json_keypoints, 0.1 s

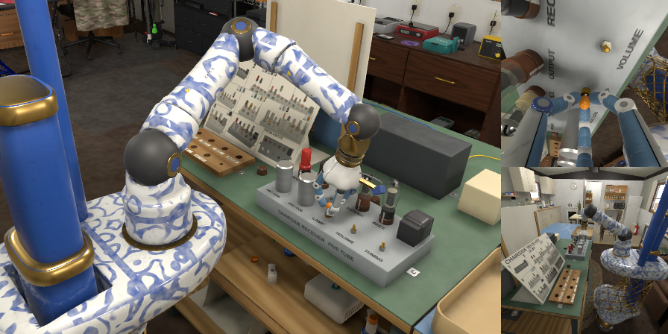R 421 -157 882, 5 23 -97, -96 29 2, 15, tips 0 -15 146, 13 9 147, -14 8 147. Base. Camera -355 -711 1528, 59 63 -51, 74 -67 3
{"arm": {"points": [415.8, -185.1, 998.4, 438.1, -162.2, 881.4, 404.3, -152.1, 882.3], "thumb": [0.0, -14.9, 146.0], "index": [12.6, 9.0, 146.6], "middle": [-14.2, 8.4, 147.4]}, "base": [0.0, 0.0, 0.000]}

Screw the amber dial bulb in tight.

{"arm": {"points": [415.7, -184.2, 997.9, 440.6, -153.5, 883.0, 401.5, -158.2, 880.0], "thumb": [0.0, -16.9, 146.0], "index": [14.7, 10.0, 146.6], "middle": [-17.2, 10.4, 147.4]}, "base": [0.1, -0.1, 0.000]}
